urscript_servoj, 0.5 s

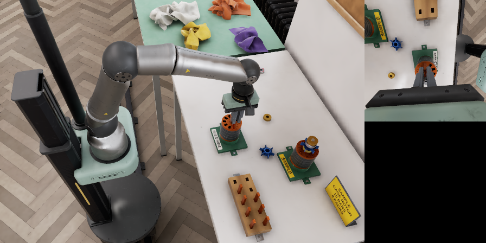R joints 52 21 48 99 -17 68 -89, 507 -119 161, 0 0 -100, -100 2 0, 7. Torso joints 440. Base. Camera 176 -701 976, 14 60 -79, 97 -23 0
servoj([0.9084, 0.3651, 0.8345, 1.7193, -0.2931, 1.1888, -1.5477])
rq_move(239)
set_torso([0.440])
set_base([0.000, 0.000, 0.0000])

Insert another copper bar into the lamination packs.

servoj([0.9105, 0.4103, 0.8421, 1.7772, -0.3432, 1.1089, -1.5050])
rq_move(255)
